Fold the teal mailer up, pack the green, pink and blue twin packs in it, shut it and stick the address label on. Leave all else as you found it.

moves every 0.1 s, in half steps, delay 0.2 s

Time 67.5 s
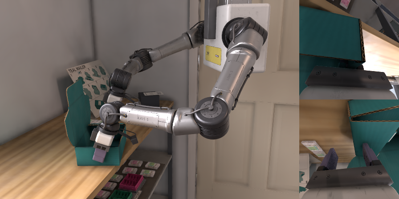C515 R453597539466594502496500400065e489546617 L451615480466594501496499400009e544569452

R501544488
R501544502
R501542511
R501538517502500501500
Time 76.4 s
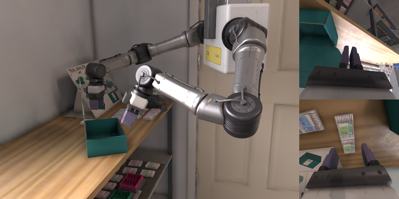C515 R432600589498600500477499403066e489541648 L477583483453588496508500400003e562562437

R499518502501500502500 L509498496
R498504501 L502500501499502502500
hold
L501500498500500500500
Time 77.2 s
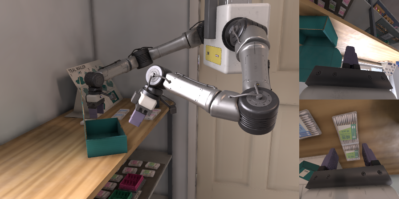C515 R431609591500600500474500404066e490545645 L483583481450587498503500400000e569558433

R502554499
R501542498 L500500500
R499526502
R502520507502500499475
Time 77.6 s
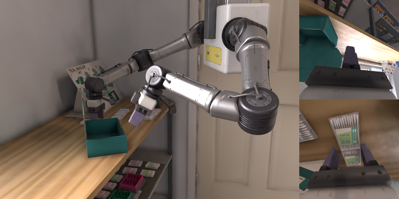C515 R431617591500600500474500404060e491549643 L483583481450587498504499400000e569558433

R502502501
hold
hold
hold
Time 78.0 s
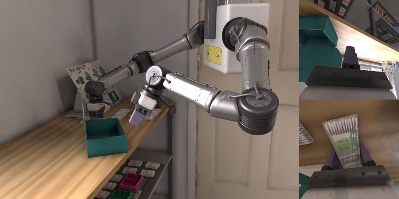C515 R431620591500600500474500403052e491551641 L483583481450587498503500400000e569558433

hold
hold
R498472499
R500444500
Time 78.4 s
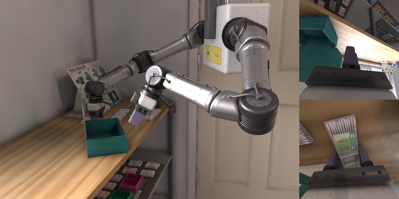C515 R431620591500600500474500403047e491551641 L483583481450587498503500400000e569558433

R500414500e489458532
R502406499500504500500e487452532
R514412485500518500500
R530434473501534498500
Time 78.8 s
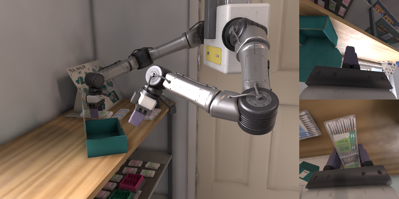C515 R432607591500600500474500404047e490546645 L483583481450587498503500400000e569558433

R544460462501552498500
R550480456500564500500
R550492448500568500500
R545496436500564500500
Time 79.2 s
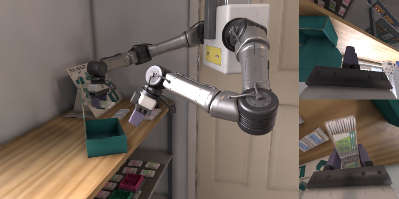C515 R438595585500600500447500415046e488541648 L483583481450587498503500400000e569559433

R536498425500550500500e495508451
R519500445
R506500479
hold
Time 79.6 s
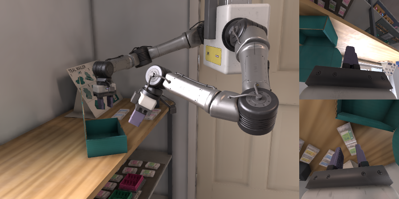C515 R446594571500600500418500442036e488544642 L483583481450587498504499400000e569559433

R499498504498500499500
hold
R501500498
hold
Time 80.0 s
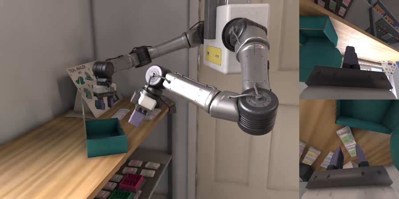C515 R446594570500600500418500443036e488544640 L483583481450587498503500400000e569559433

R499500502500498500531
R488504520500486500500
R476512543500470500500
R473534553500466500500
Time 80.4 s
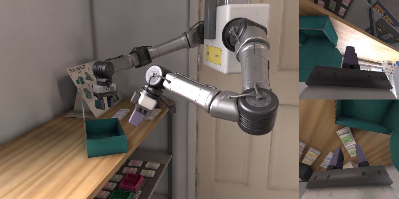C515 R446594570500600500419500442036e488544641 L483583481450587498503500400000e569559433

R476556547500472500500 L502502501
R489564526500482500500
R495556509
R498538499
